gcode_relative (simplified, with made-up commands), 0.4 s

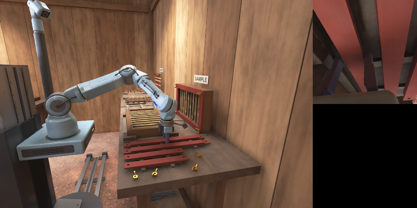R 608 -178 23, 0 0 -100, 1 -100 0, 41. Base. Camera 403 -864 391, 21 95 -23, 98 -21 0

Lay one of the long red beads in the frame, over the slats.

G91 G1 X-0.1 Y0.0 Z0.6 A0.0 B0.0 C0.0 S1.1
